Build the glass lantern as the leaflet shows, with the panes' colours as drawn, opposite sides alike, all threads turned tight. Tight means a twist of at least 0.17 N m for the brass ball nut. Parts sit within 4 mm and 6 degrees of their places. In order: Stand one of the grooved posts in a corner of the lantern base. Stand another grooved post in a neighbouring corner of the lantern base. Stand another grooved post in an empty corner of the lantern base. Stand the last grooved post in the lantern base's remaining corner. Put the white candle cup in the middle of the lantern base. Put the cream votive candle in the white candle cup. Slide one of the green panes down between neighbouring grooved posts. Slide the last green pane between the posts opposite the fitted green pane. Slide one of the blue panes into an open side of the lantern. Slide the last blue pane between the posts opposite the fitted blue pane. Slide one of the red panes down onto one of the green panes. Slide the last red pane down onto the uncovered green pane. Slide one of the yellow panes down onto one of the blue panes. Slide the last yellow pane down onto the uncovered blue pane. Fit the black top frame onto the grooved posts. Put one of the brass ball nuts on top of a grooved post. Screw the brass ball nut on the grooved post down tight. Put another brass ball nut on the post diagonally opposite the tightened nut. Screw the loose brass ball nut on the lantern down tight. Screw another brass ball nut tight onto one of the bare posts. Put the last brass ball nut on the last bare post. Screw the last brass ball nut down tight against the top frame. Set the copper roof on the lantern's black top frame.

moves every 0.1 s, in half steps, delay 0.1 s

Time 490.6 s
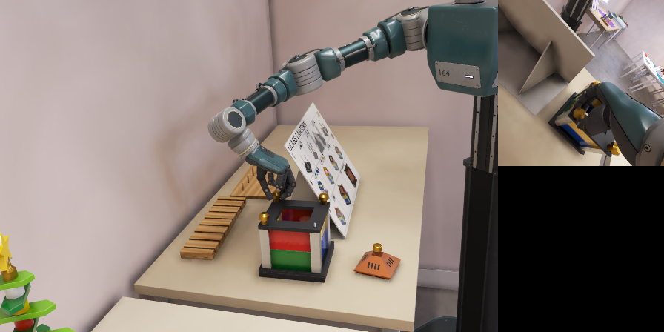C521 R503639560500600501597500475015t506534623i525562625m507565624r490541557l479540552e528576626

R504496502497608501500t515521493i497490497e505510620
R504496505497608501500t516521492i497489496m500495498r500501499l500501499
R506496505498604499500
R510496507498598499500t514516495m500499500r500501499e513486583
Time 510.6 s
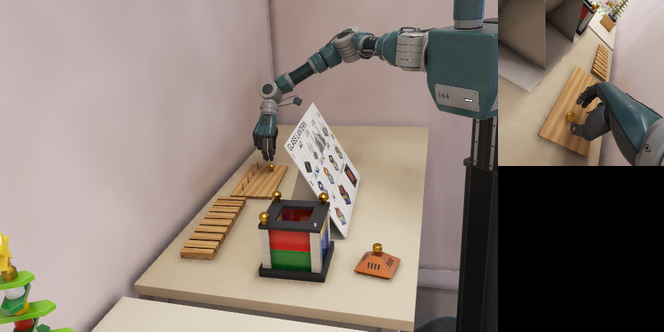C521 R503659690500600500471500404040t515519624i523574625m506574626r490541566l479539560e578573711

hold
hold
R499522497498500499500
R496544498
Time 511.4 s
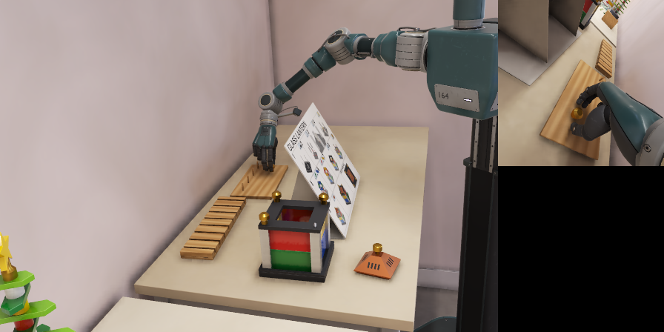C521 R502670690500600500471500404040t515519624i523574625m506574626r490541566l479539560e571573707

hold
Rt500503500i500497500m500497500
R503498499t500505500i500495500m500495500
Rt500505500m500495500
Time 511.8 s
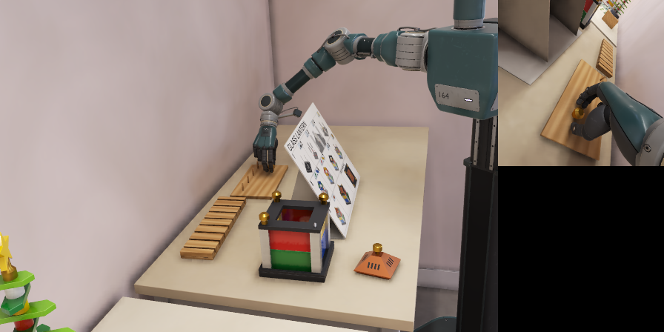C521 R502670690500600500471500404036t515521624i523572625m506572626r490541566l479539560e571573707

Rt500505500i500495500m500495500
Rt500504500i500495500m500495500
Rt500504500i500495500m500494500
Rt500504500i500495500m500494500
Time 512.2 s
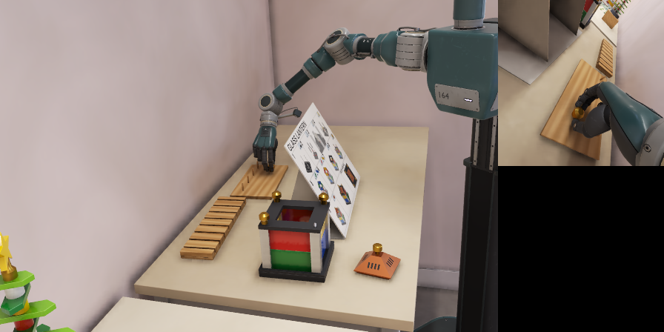C521 R502670690500600500471500404023t515527624i524565625m506565626r490541566l479539560e570573707

Rt500504500i500495500m500494500
Rt500501500i500499500m500499500
Rt501507498i500497499m500497498l500500499
Rt501513496i499495498m500495497r500500497l501500498
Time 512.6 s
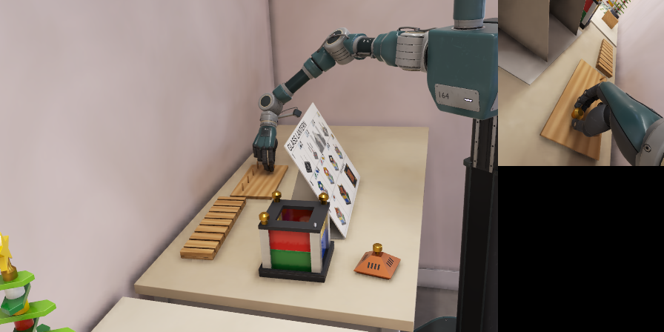C521 R502670690500600500471500404020t515528625i524563626m506562626r490540566l479539559e570573707

Rt502517495i499492498m500493497l501500497
Rt501515495i499492497r500500497
Rt501516496m499492497r500500497l501501497
Ri498491498r500500497
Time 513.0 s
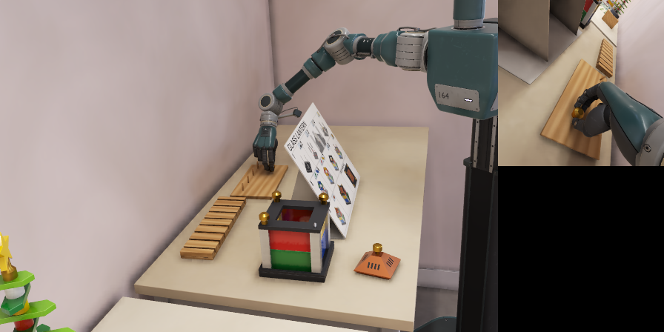C521 R502670690500600500471500404017t515530624i524563625m507562625r490540562l479539556e570573707

Rr500500497l500500498
Rr500500497l500500498
R504496497
R504486497e489486494
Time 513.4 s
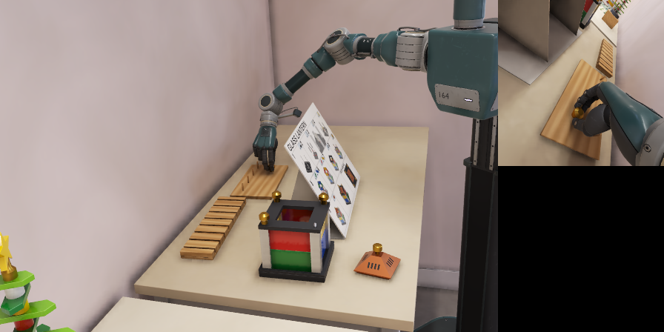C521 R502670690500600500471500404017t515530624i524563626m506561625r490540558l479540553e571573707

R504470497t502516495i499491497r500501498l500501499e489468494
R504454497e489454494
R505446498e495452497
R505444498r499501499l500501499e496452498
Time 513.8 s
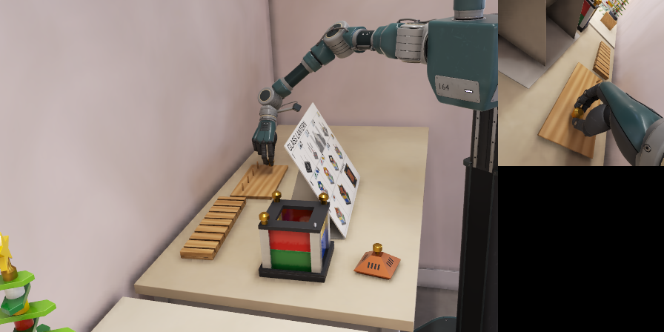C521 R502662690500600500471500404017t515530624i524563626m506561625r491541557l479540552e570565707

R504450497e491452495
R504464497e488462494
R504482497e491480495
hold
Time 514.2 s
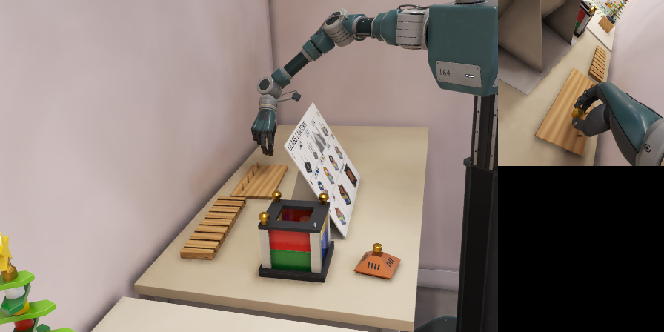C521 R502655690500600500471500404017t515530624i524563626m506561625r490542556l478541551e570557707

hold
hold
hold
R496488482500498500500
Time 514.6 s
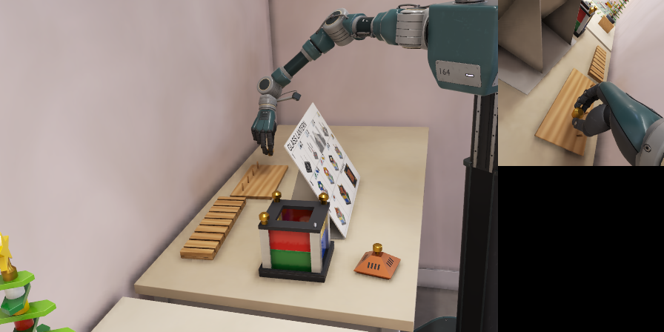C521 R502655690500600500471500404017t515530624i524563626m506561625r490542556l478541551e570557707

R487482464
R478476439500496500500
R472470420500492500500
R462462399500486500500
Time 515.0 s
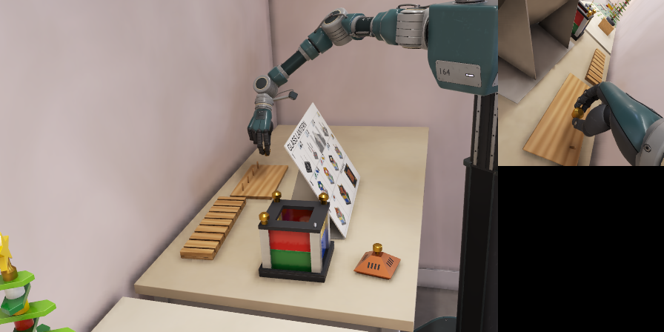C521 R498651681500600500474500404017t515530624i524563626m506561625r490542556l478541551e569557706

R457458387500480500500
R459454379500474500500
R463454377499470502500
R466454376499468502500
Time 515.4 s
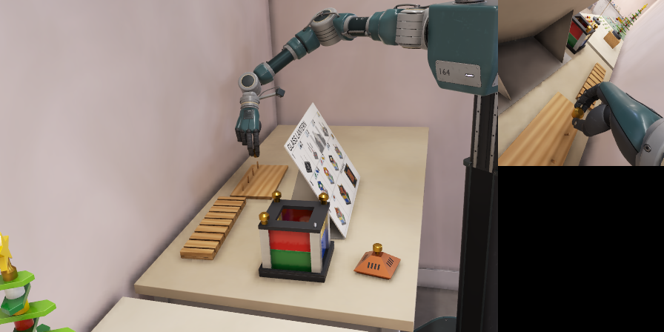C521 R487642653500600500492500400017t515530624i524563626m506561625r490542556l478541551e555554697

R469454378500468500500
R474454378500468500500
R476454377499468502500
R483454378499468502500
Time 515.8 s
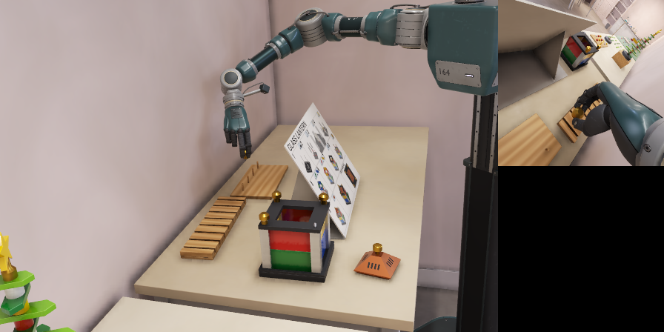C521 R480633627500600500516500401017t515530624i524563626m506561625r490542556l478541551e541552682

R490454377500468500500e448506419
R496452378500468500500
R503454382500468500500
R509454387499470502500i498490496m500494497r500501499
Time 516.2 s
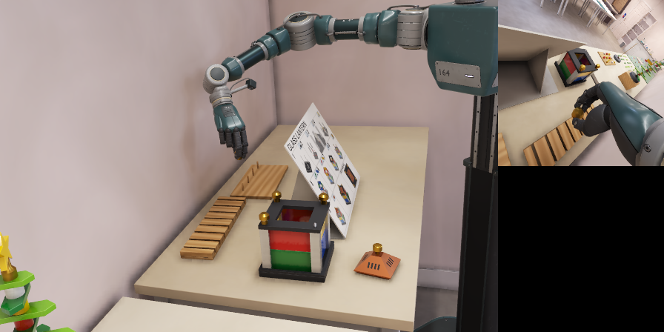C521 R478623601500600500540500408017t515530624i524563626m506561625r490542556l478541551e531552664

R515460393499472502500e469488412
R522462401500474500500
R527462406500476500500
R536462410500476500500
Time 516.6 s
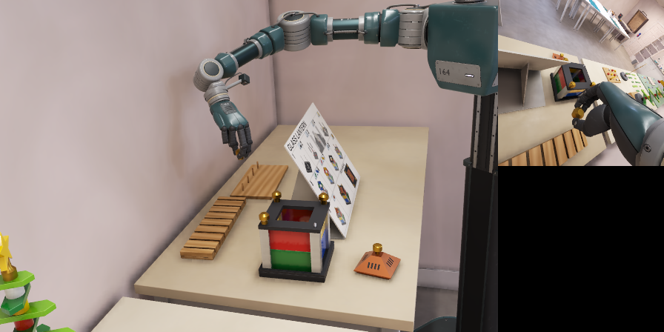C521 R482615579500600500557500418017t515530624i524563625m506561625r490543556l478541551e527549648

R541462413499474502500e490486429
R547466419499476502500e493482435
R554468422500476500500
R566464417500474500500
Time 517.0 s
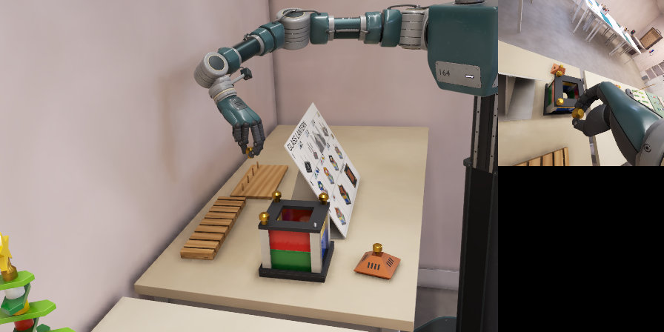C521 R489609564500600500569500428017t515530624i524563625m506561625r490543556l478541551e526546638

R576462411500470500500e502486431
R579464410500470500500e505486426
R575468413500472500500e507502427
R566480422500476500500
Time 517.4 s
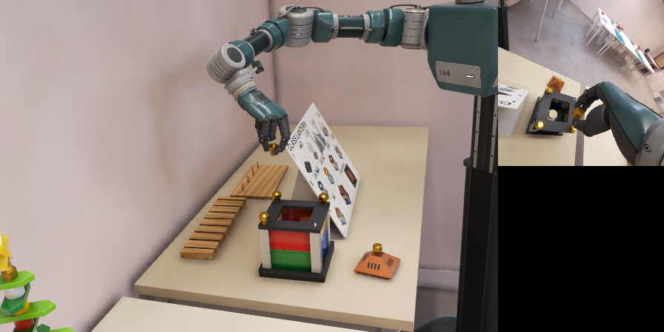C521 R506601542500600500584500446017t515530624i524563625m506561625r490543556l478541551e526543621

R558494433500480500500
R550508443500482500500
R547522448500482500500
R542538454500484500500e515524445
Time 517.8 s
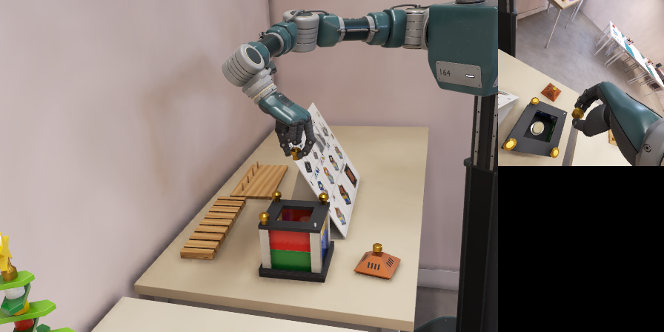C521 R517602530500600500591500459017t515530624i524563625m506561625r490543556l478541551e529546608

R535552459500488500500e516526448
R527568469499488502500e514540456
R523580478497486501500e514546456
R516586486498490499500
